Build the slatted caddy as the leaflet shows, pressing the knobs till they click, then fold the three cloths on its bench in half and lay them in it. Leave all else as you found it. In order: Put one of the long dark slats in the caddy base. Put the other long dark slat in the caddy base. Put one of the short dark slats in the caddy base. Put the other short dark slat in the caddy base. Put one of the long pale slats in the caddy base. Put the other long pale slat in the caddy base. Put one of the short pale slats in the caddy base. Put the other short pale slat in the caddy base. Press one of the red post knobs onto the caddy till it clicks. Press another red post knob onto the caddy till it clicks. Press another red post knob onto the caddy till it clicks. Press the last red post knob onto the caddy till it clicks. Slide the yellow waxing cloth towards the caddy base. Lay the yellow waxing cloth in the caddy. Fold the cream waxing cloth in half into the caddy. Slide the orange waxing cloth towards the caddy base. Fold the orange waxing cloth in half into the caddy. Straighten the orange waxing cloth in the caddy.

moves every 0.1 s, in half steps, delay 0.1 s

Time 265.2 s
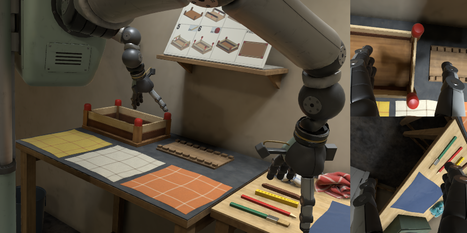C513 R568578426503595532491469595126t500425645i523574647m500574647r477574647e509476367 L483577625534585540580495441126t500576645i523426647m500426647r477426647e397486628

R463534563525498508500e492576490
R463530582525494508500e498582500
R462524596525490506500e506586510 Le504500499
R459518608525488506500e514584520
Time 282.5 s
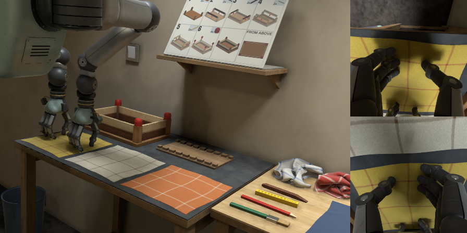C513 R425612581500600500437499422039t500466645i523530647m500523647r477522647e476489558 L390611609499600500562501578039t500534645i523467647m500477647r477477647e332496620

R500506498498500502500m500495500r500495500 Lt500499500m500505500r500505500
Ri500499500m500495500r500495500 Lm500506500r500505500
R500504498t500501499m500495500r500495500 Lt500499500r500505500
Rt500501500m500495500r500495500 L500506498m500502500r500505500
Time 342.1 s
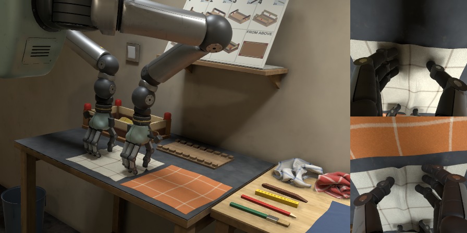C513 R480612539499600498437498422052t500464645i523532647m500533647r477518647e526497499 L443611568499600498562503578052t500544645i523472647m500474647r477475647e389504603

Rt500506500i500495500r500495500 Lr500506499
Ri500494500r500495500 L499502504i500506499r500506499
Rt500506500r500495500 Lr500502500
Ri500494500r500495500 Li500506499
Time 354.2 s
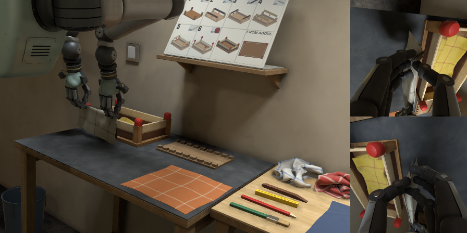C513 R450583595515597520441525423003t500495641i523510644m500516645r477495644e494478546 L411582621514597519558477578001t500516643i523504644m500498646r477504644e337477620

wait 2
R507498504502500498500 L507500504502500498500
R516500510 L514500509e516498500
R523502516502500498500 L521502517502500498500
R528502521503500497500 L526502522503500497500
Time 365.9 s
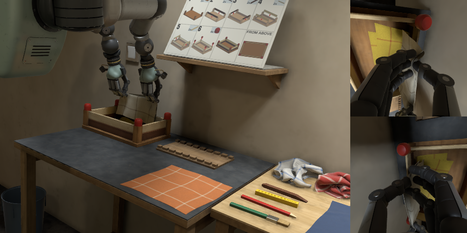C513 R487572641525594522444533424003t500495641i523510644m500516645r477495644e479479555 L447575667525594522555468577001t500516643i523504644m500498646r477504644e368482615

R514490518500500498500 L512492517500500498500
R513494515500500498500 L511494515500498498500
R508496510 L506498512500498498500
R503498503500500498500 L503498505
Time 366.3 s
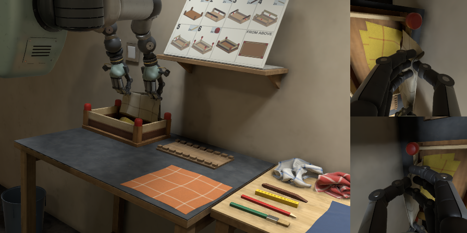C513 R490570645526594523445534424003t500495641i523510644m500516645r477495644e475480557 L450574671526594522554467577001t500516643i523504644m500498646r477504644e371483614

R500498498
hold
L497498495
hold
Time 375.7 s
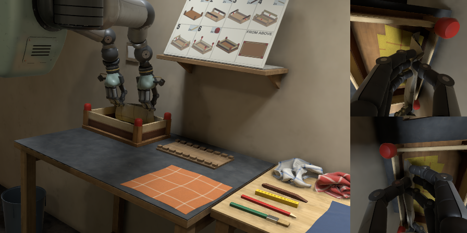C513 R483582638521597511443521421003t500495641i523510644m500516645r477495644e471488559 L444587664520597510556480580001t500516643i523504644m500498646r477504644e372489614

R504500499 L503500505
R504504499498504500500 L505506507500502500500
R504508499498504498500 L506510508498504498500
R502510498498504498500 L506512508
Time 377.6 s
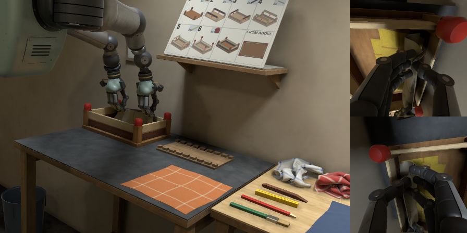C513 R483588638522597508439520423003t500495641i523510644m500516645r477495644e464495561 L445593666521598507561481577001t500516643i523504644m500498646r477504644e378495611

R492514480502500502500 L488510483501500504500
R488516479501500504500 L486510480501498504500
R489516477501500504500 L484512478499498504500
R489518477499498504500 L484514478499500504500
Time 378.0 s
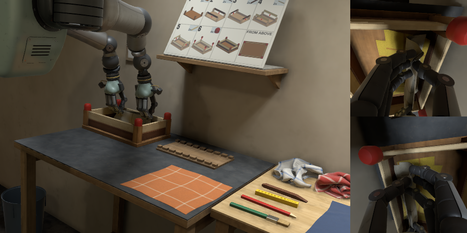C513 R481592635519598508438518423003t500495641i523510644m500516645r477495644e471494559 L443596663518598508561483578001t500516643i523504644m500498646r477504644e375495612

R490520479499498506500 L486514480499500504500
R490520479499500506500 L486514480499498506500
R490520479499500506500 L488516481499498506500
R492520482499500506500 L488514481499500506500
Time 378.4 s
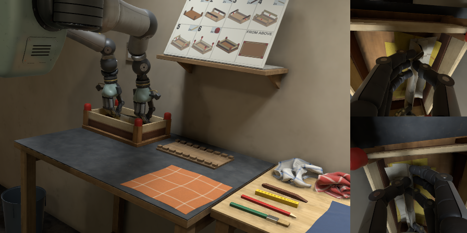C513 R479596632516598507438516423003t500495641i523510644m500516645r477495644e474495558 L441599659515599507561485578001t500516643i523504644m500498646r477504644e375496612

R491518484499500506500 L488512483499500506500
R491516484499498504500 L487512485499498504500
R493512486497498503500 L491510486499498504500
R496508489 L492506490
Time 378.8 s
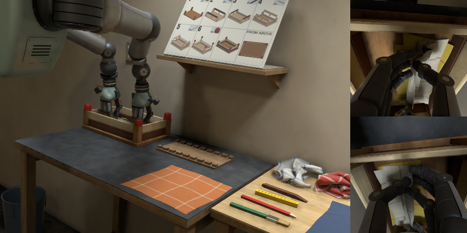C513 R477601628512599506439512422003t500495641i523510644m500516645r477495644e476498557 L438603656511599506561489579001t500516643i523504644m500498646r477504644e375497612

hold
hold
R499498496 L498498498
hold
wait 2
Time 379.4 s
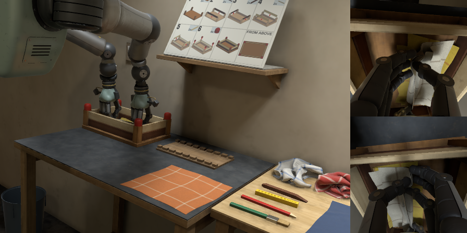C513 R476602628511599505439511422003t500495641i523510644m500516645r477495644e476498557 L438604655510599506561489579001t500516643i523504644m500498646r477504644e375497612

Rt500501500r500501500 Lt500493498i500500499m500504498r500501500
Rt500495501i500503501m500499500r500509501 Lt500497500i500491502m500496500r500492502
Rt500489503i500506502m500501501r500518502 Lt500501501i500482502m500488500r500483502
Rt500487504i500507502r500518502 Lt500503501i500481502m500486500r500483501
Rt500489503r500516501 Lt500504502m500488501r500485501
Rm500501501r500509501 Li500492501
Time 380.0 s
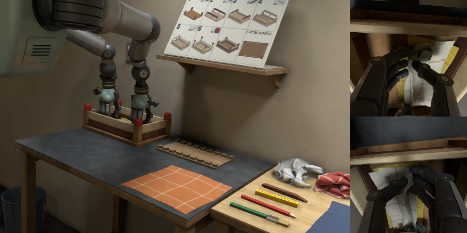C513 R477602628511599505439511422010t500488643i523514646m500516646r477508646e476498557 L438604655510599506561489579009t500516644i523491646m500490646r477492646e375497612

hold
Lm500499500
hold
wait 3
R497498493500500502500 L497498493498500502500
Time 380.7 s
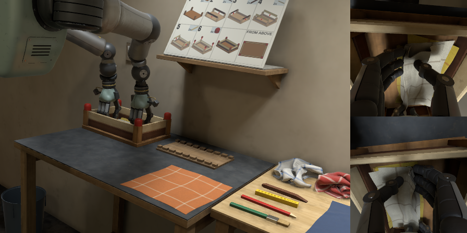C513 R477602628511599505439511422018t500481645i523517646m500517647r477517647e476498557 L438604655510599506561489579018t500519645i523483647m500483647r477483647e375497612

R494500488497500503500 L496496491495500505500
R491500484492500506500 L494496488494500507500
R488500479490502508500 L493494486492500508500
R486498480492502506500 L491492486492500508500
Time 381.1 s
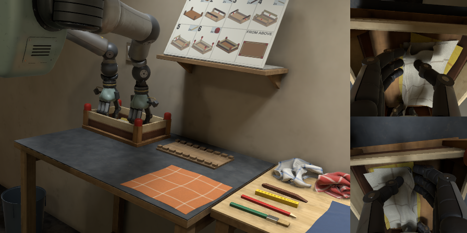C513 R475602625507600500438505422018t500481645i523517646m500517647r477517647e475499557 L437603653505600501561496579018t500519645i523483647m500483647r477483647e379498610

R488494483495500505500 L493486484494500507500
R491486486495500503500 L491482486
R492478488 L491476486
R492474490500500500500 L491474488
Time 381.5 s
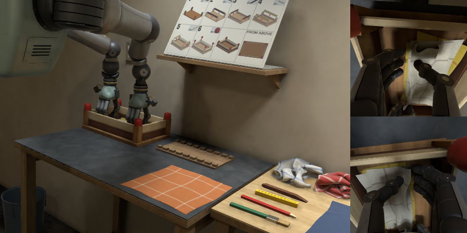C513 R473600623504600497438500422018t500481645i523517646m500517647r477517647e476498557 L435600651502600498561500579018t500519645i523483647m500483647r477483647e379496610

R494474490502500498500 L492474490
R496476491 L494476490502500500500
R496476491 L495474493
R496474491502500498500 L496474491502502498500
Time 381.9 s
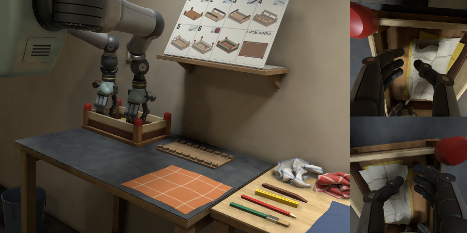C513 R472595622505600498438502422018t500481645i523517646m500517647r477517647e480494555 L435595650502600499561499579018t500519645i523483647m500483647r477483647e375491612

R496474491 L494476492502500498500
R496476491502500498500 L494476492502500498500
R495474493505500497500 L495474493505500497500
R495476493505500497500 L495476493
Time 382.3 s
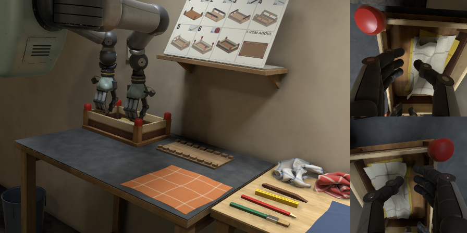C513 R471590621507600501438505422018t500481645i523517646m500517647r477517647e484490553 L434590649504600502562496579018t500519645i523483647m500483647r477483647e370487615

R497478493 L495476493503500497500
R497482493502500498500 L497480493
R497486495 L497486495502500498500
R499490496502500500500 L499492496
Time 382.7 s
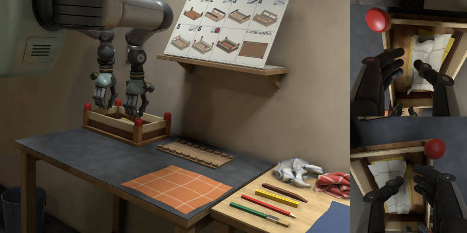C513 R470586620508600503438507422018t500481645i523517646m500517647r477517647e486488552 L433586648506600504561494579018t500519645i523483647m500483647r477483647e366484616

hold
hold
L498498498
hold
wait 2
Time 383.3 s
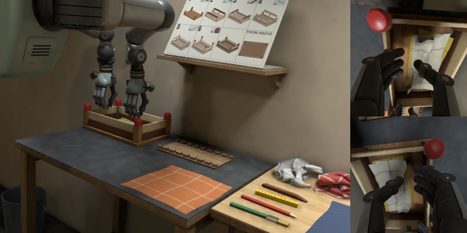C513 R470586620507600503438507422018t500481645i523517646m500517647r477517647e487487552 L433586648506600504561493579018t500519645i523483647m500483647r477483647e366484616

hold
hold
R500498500
R500498502
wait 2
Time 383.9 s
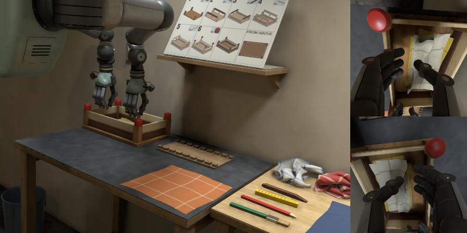C513 R470586620507600503438507422018t500481645i523517646m500517647r477517647e486487552 L433586648506600504561493579018t500519645i523483647m500483647r477483647e366484616

hold
R497484487t500498500i500503500m500502500r500502500e500478498 L497484487t500502500i500497500m500498500r500498500e505486497
R493472476502498500500t500494500i500506500m500506500r500506500e512462491 L493470476502498502500t500505500i500494500m500495500r500494500e494478501
R491466465t500491500i500509500m500509500r500509500e524468483 L490466463t500509500i500491500m500491500r500491500e487478501
R494472455502496502500t500489500i500511500m500511500r500511500e532478477 L492474453502496502500t500511500i500489500m500489500r500489500e489484502
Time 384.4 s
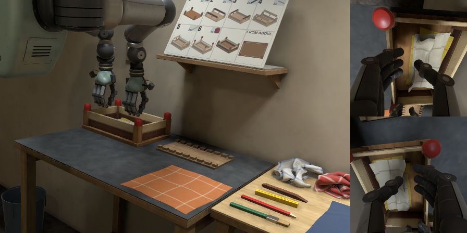C513 R470583618507600504438508422021t500480645i523519646m500519647r477519647e488483551 L433583646505600504561493579021t500520645i523481647m500481647r477481647e365481616

R500482453500494502500t500488500i500512500m500512500r500512500 L498484446500494502500t500512500i500488500m500488500r500488500
R507490452500492502500t500487500i500512500m500512500r500512500 L505494442498492502500t500513500i500488500m500488500r500488500
R513496450497492503500t500487500i500512500m500512500r500512500 L507498440498492502500t500513500i500488500m500488500r500488500
R520496447498492502500t500487500i500512500m500512500r500512500 L511498435498492502500t500513500i500488500m500488500r500488500
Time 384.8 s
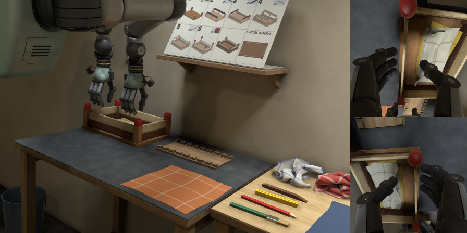C513 R469579609506600505441507419046t500468645i523532646m500532647r477532647e496478545 L432579635504600505558494581046t500532645i523468647m500469647r477469647e362478617

R525496444500490502500t500489500i500510500m500510500r500510500 L516498432498492502500t500511500i500489500m500489500r500489500
R525496442500490502500i500507500r500507500 L516498432498492502500i500493500
R527498443498492502500 L518498430498492502500
R527498445498492502500 L516498432500492502500
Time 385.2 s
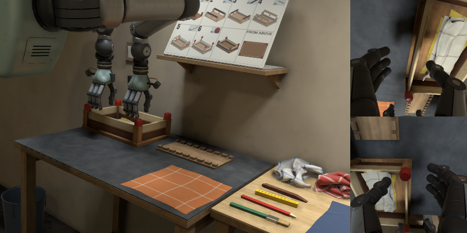C513 R475578595504600504448505415072t500455645i523544647m500544647r477544647e508477533 L436579619502600503552496585072t500545646i523456647m500455647r477455647e366479615

R523498446498492502500 L513498435500492500500e532486487
R520498447498492502500 L512500437498492500500e530480486
R519500445498492502500 L510500437498492502500
R519502445500492500500 L508504436498492502500
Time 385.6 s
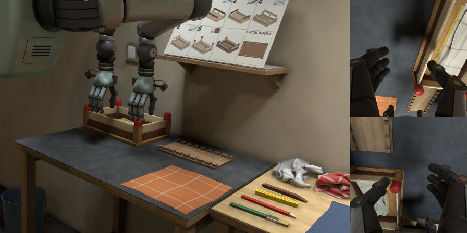C513 R481578583502600503453503412073t500454645i523545647m500545647r477545647e515476523 L439579604501600503546497589074t500546645i523455647m500455647r477455647e372477613

R518504449500492500500 L510504439498492502500
R518504449498490502500 L510506437498492500500
R518504449498490502500 L510508437498492500500e530506486
R518506449498492502500 L509508441498492502500e535492481
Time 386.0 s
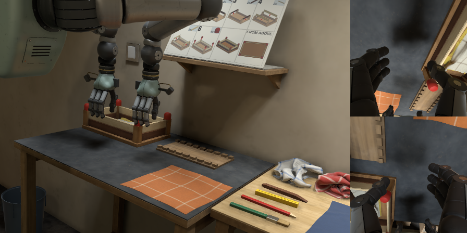C513 R485580572501600502459502409073t500454645i523545647m500545647r477545647e521477513 L442580590501600501541499591074t500546645i523455647m500455647r477455647e378479610

R517508451498494502500 L509508443498492502500e535492479
R514506458500494500500e511500468 L507506450498494500500
R509504467500494500500 L505506460498496500500
R505502479498496500500 L502504474
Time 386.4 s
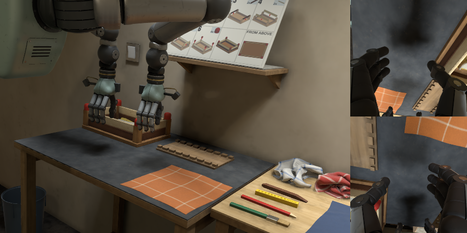C513 R489581563500600502464502407073t500454645i523545647m500545647r477545647e524477506 L444582580500600500536500593074t500546645i523455647m500455647r477455647e383478607

R500500490 L499502485500498500500
hold
R498498500500500500500 L498498500
hold
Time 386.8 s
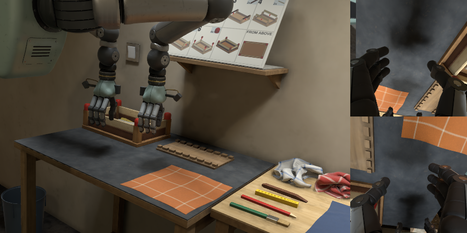C513 R490582560500600501465501406073t500454645i523545647m500545647r477545647e524478503 L444583576500600500535501594074t500546645i523455647m500455647r477455647e385479606

hold
hold
hold
R496498501 L498498502
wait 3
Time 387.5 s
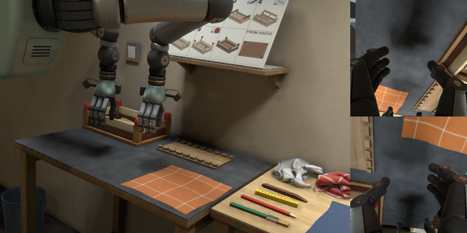C513 R489582560500600501465501406073t500454645i523545647m500545647r477545647e524478503 L445583576500600500535501594074t500546645i523455647m500455647r477455647e385479606

B500497496
B498487486
B496473473
B493460460
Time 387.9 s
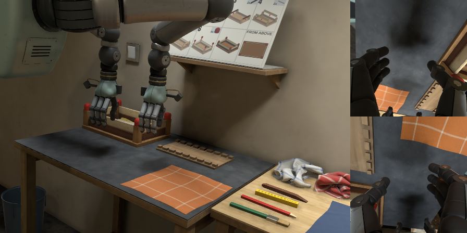C513 R493581556501600500463501407073t500454645i523545647m500545647r477545647e529478494 L449583573500600499537501593074t500546645i523455647m500455647r477455647e394479603

B492451451
B491448448
B491448447
B491454451
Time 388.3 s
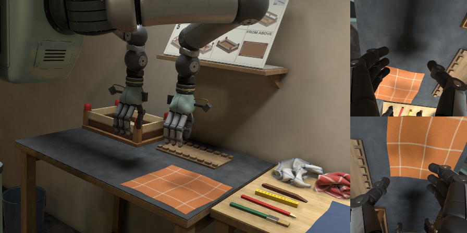C513 R520582523500600501449501414073t500454645i523545647m500545647r477545647e546478456 L479583547499600500551501586074t500546645i523455647m500455647r477455647e429479585

B493463460
B496475473
B498489488
hold
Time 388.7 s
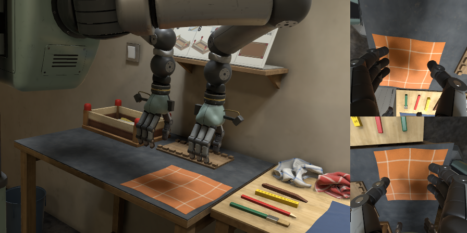C513 R534582498500600501440501420073t500454645i523545647m500545647r477545647e551477435 L495583526499600500560500580074t500546645i523455647m500455647r477455647e446479573

hold
hold
hold
hold
